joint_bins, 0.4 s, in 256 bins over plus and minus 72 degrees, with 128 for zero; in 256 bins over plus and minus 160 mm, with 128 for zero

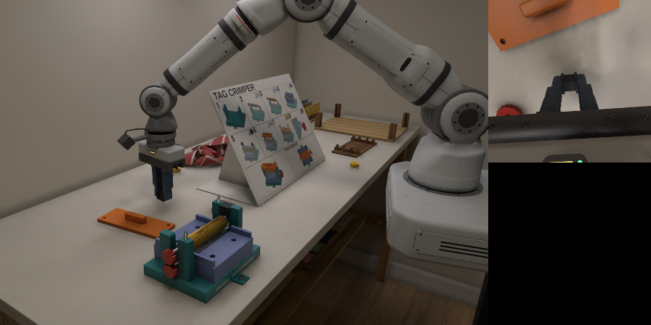R joints -15 51 80 0 49 -52, 677 169 39, 0 0 -100, 92 -38 0, 21. Torso joints 481. Base. Camera 236 951 437, 28 -90 -34, -95 -30 2

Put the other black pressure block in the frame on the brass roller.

119 121 135 128 128 165 0 128 128 128 128
